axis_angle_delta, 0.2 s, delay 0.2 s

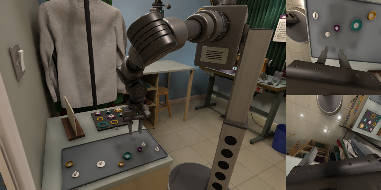R 456 -24 488, 0 0 -100, 0 100 0, 110. L 272 489 62, 0 0 -100, 65 76 0, 34. Base. Camera -74 1021 504, 47 -80 -38, -85 -52 3

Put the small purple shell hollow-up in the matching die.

right position: 0.0 0.0 0.0
left position: -5.0 3.8 -1.5; rotation: 0.00 -0.03 -1.00 0.7
base: 0.0 0.0 0.0
